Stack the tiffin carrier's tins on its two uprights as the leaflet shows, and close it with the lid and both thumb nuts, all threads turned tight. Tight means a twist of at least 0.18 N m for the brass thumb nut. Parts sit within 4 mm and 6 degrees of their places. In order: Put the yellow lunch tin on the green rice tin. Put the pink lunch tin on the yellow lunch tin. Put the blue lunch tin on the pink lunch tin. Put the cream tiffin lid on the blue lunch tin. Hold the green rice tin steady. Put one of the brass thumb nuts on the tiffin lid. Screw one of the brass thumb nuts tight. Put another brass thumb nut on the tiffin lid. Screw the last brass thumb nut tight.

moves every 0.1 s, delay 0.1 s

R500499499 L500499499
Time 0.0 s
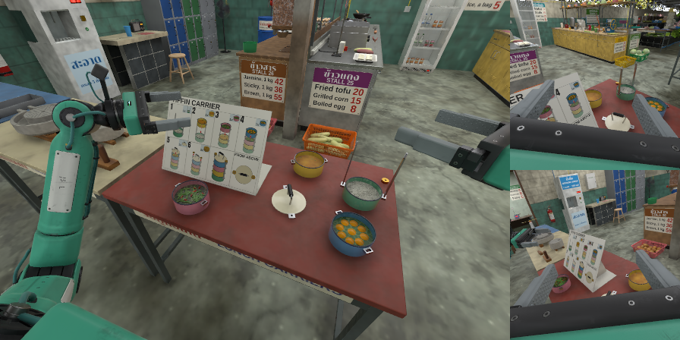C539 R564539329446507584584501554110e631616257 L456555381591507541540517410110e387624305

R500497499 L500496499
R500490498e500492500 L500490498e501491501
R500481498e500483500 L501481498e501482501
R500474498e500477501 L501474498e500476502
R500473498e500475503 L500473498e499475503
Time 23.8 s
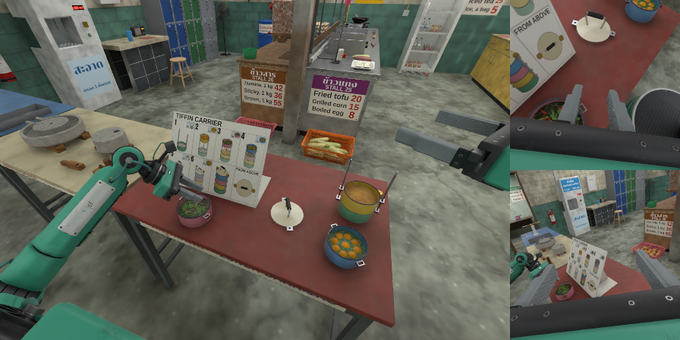C539 R564539329446507584584501554110e632616256 L454622369573568511515500401035e371621286

L468513498
L478508499500499500500
L489504499
hold
hold
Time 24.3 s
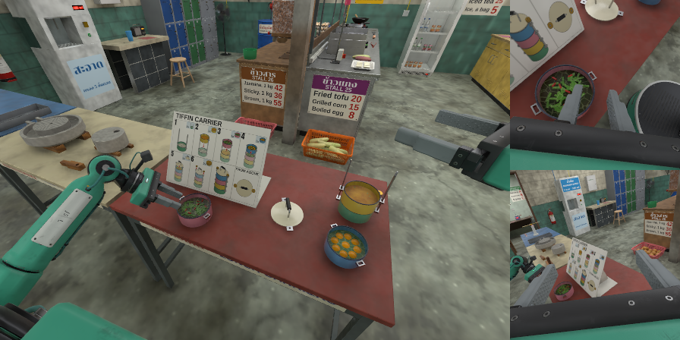C539 R564539329446507584584501554110e632616257 L441627368572568512517500401035e368620280

hold
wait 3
L502499498
hold
L501499499
hold
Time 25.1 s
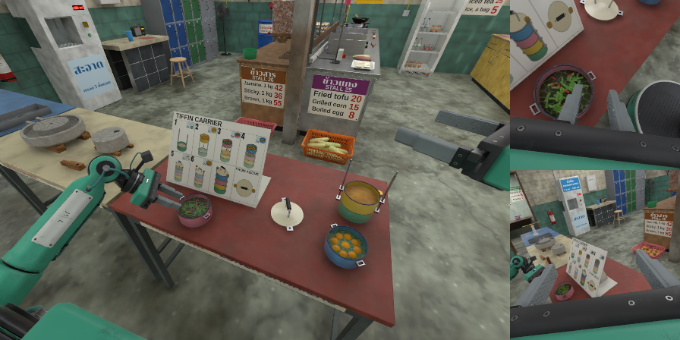C539 R564539329446507584584501554110e631616257 L441627368572568512517500401035e368620280

hold
L507508499
L515518499
L520527499
L520532500500499500500
L513532499e513516495
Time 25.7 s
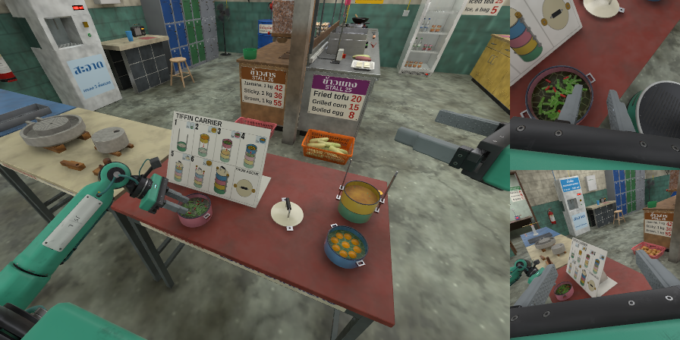C539 R564539329446507584584501554110e631616257 L448636368572568512517500401035e372625280

L505529499
L501523499
L500516499
L500508499
hold
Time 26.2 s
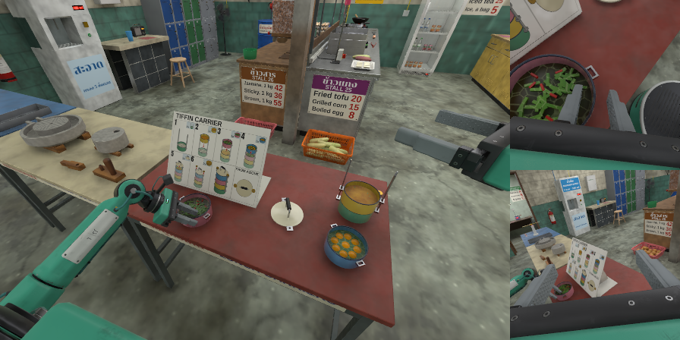C539 R564539329446507584584501554110e631616257 L450649368572568513518500402035e375629277

hold
hold
L500499499501500500465
hold
hold
hold
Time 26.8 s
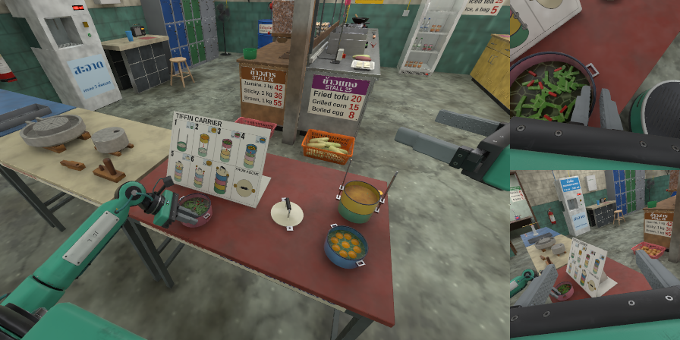C539 R564539329446507584584501554110e631616257 L450649368572568513518500402006e375629277

hold
hold
L500495499
L500489499
L500481499
L500477499
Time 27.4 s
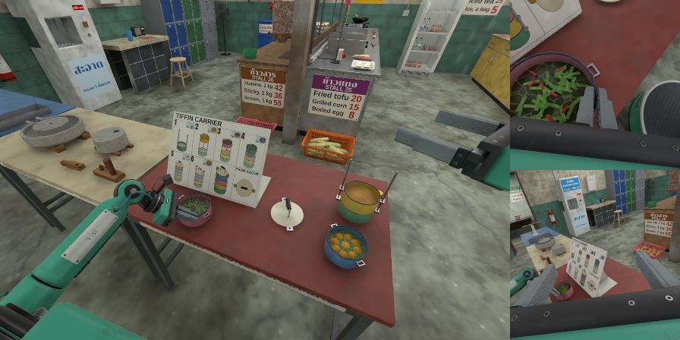C539 R564539329446507584584501554110e632616256 L450646368572568513518500402005e374628278

L500477499
L500480499
L500486499
hold
hold
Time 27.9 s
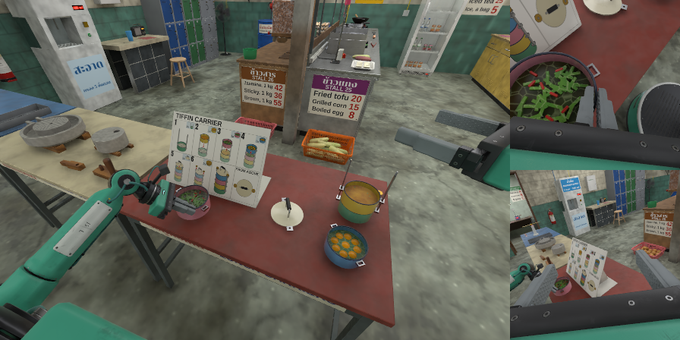C539 R564539329446507584584501554110e631616256 L450638368572568513518500402005e372625280

hold
L507490500e505502506
L515481500501499500500
L524473501
L531467502501498500500
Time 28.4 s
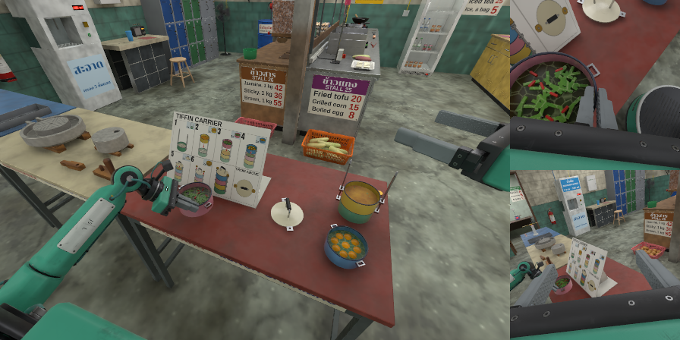C539 R564540329446507584584501554110e631616256 L456632369572568514519500402005e374625284

L536464502
L539465502501498500500e520499535
L542466502
L544468503501498499500
L545470503
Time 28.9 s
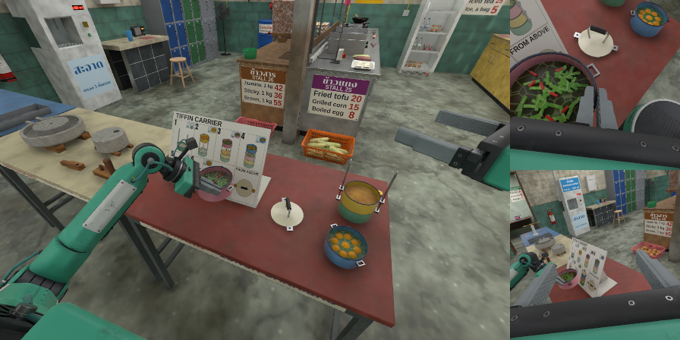C539 R564539329446507584584501554110e631616256 L477614371571568516522500402005e384624302

L546472503500499500500
L547474503501498500500e541499536
L548476503e544499533
L549477502501498499500e544497531
L548478503e546493530
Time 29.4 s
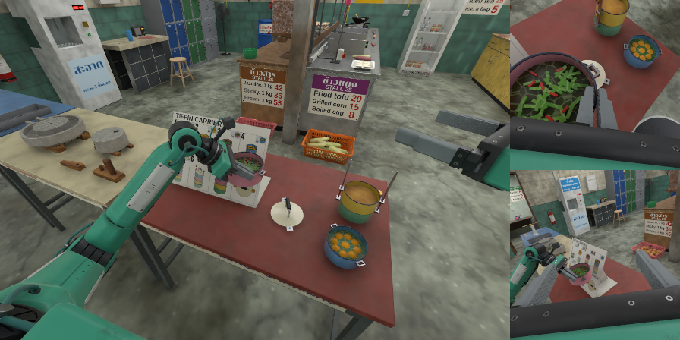C539 R564539329446507584584501554110e631616256 L503602373571568518525500403005e405622321

L549479503
L549481503501498500500
L550483503
L550484503501498499500
L550485503
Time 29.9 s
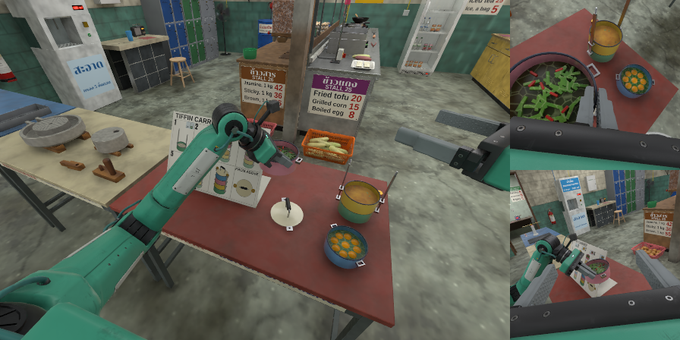C539 R564539328446507584584501554110e631616256 L530593376570568520528500404005e429617334

L550486503500498499500e548488512
L551488504500498500500e549488509
L552490503501498500500
L551492503
L551493504501498499500
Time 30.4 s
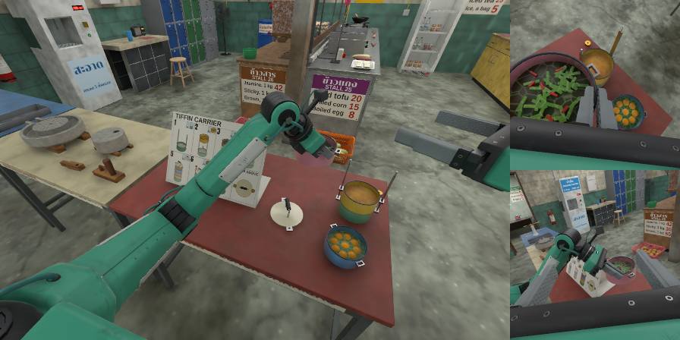C539 R564540328446507584584501554110e631616256 L558588378569569522530499405005e453609339

L551495505501497499500
L550498504
L547501503500498500500e541487495
L542503503500497499500
L532504503
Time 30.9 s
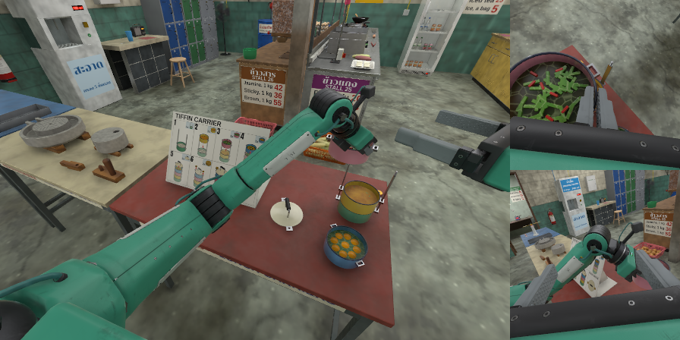C539 R564539328446507584584501554110e631616256 L586588380569568524535499406005e474601338

L521503503
L509502501501499500500
hold
hold
hold
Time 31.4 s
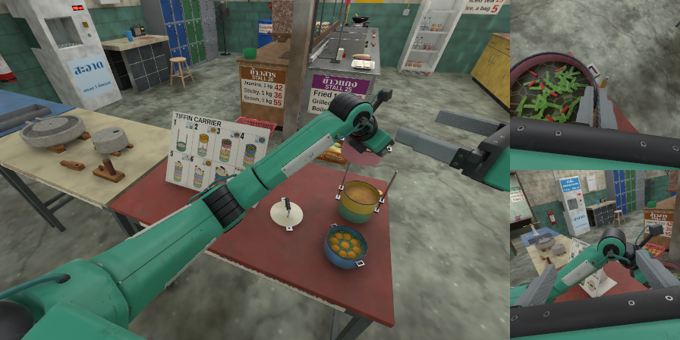C539 R564539328446507584584501554110e631616256 L590589381568568525536499407005e479600337

hold
hold
L498498500
L497498500
L496498500
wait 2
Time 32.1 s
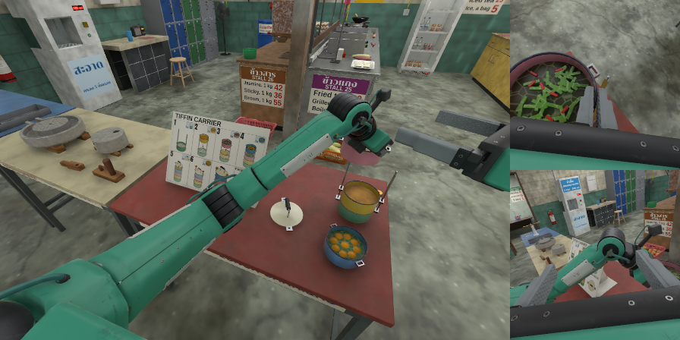C539 R564539328446507584584501554110e631616256 L590589381568568525536499407005e478600337

L499498499
L502498497
L509499493
L516500488
L521502484
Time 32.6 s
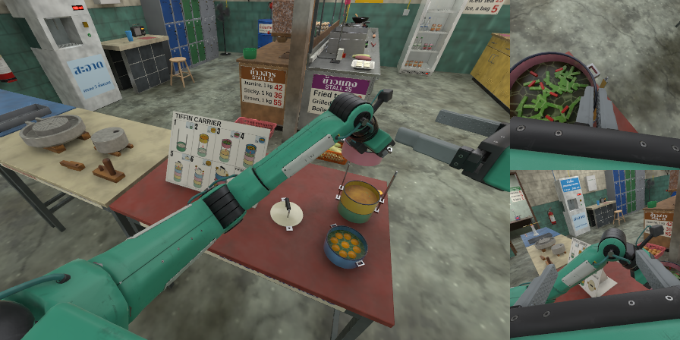C539 R564539328446507584584501554110e631616256 L593590380568568525536499407005e481599336

L520507485
L511516490
L503521496e502513492
L499522499
L498520499
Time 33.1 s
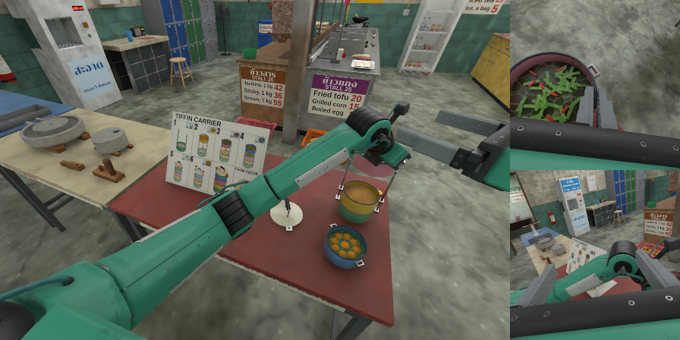C539 R564540328446507584584501554110e631616256 L600598375568568525535499406005e484604332

L498515499
L498511499
L499509499
L499508499
hold
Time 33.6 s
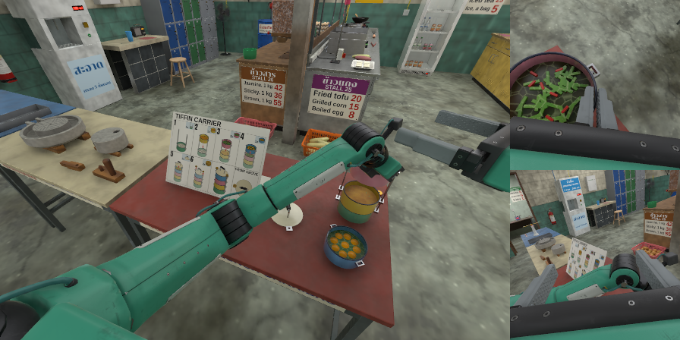C539 R564540328446507584584501554110e631616256 L600607375568568526536499407005e483607331

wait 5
L499497499
hold
hold
hold
L499504498
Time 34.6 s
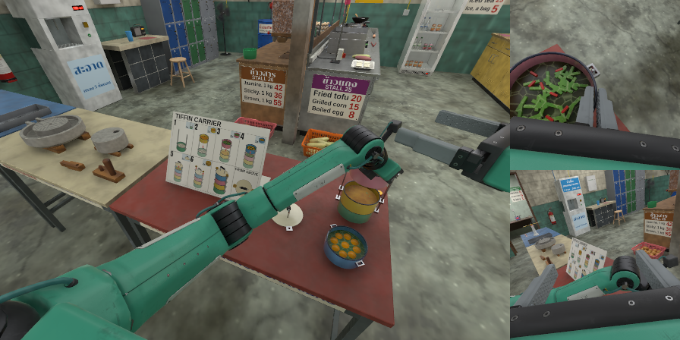C539 R564540328446507584584501554110e631616256 L600607375568568526536499407005e483607331

L499510498
L498518499
L499522499
L499524499500500500500
L499521499
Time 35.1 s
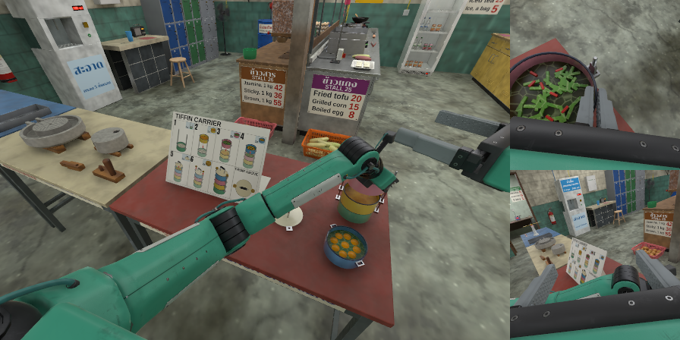C539 R564540328446507584584501554110e631616256 L600617375568568525536499407005e481612329

L498516499
L498511499
L499508499e502506495
L499507499
L499504499
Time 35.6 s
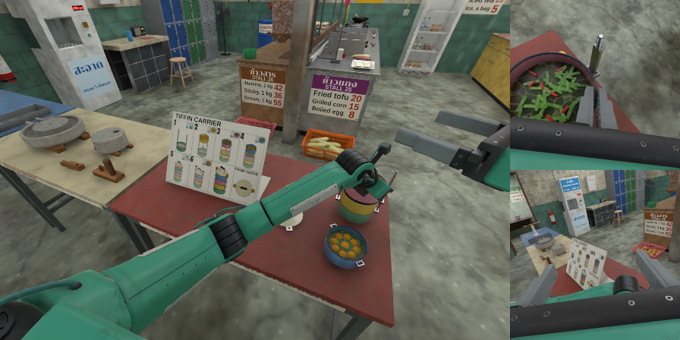C539 R564539328446507584584501554110e631616256 L600624374568569525536499407005e481615326

hold
hold
L499499499500500500520
hold
hold
